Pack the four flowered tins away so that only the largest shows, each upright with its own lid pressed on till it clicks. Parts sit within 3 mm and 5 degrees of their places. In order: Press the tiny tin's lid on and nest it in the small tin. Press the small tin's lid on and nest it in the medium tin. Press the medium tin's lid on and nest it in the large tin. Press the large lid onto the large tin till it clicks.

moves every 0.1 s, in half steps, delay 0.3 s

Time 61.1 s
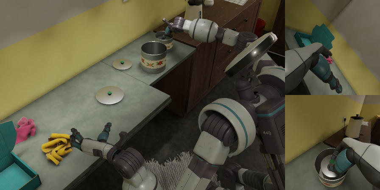C540 R538776744455587520535497594010t524538653i523580655m509556578e655735652 L445725462480520596597493521119t521513652i530370654m506370654e525820408

R500496500t498497500i500501500m500500507
R500482500i500501500m500500506
R500464500
R500444500t499495500i500504500m500498506e500472500
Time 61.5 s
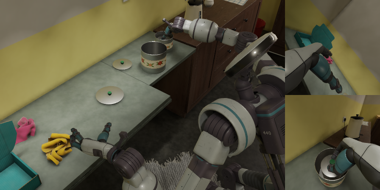C540 R538776744455587520535497594013t524535653i523582655m509555582e655735652 L445725462480520596597493521119t521513652i530370654m506370654e525820408

R499434498t499494500i499506500e494468501
R499444498m500499505e496472500
R500466500
R501490502m500501502
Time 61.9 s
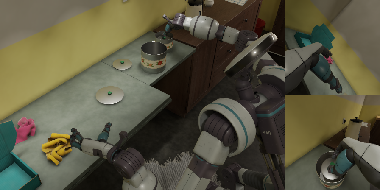C540 R538770744455587520535497594017t522532653i523584655m509555587e655732652 L445725463480520596597493521119t521513652i530370654m506370654e525820408

Rt500499500
hold
hold
hold
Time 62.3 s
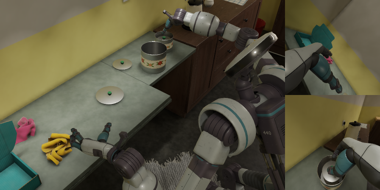C540 R538762744455587519535497594024t522527653i522590655m509554592e655728652 L445725462480520596597493521119t521513652i530370654m506370654e525820409

Rt500495501i500506501
Rt499483503i499519502
Rt500472501i500527500
Rt501471499i500531497
Rt500476496
hold
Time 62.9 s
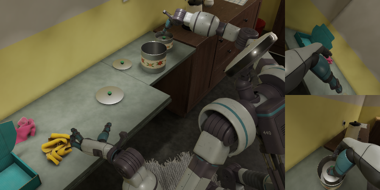C540 R538762744455587520535497594036t521520655i522598656m509554593e655728652 L445725462480520596597493521119t521513652i530370654m506370654e525819409

Rt500494498i500503499
hold
hold
hold
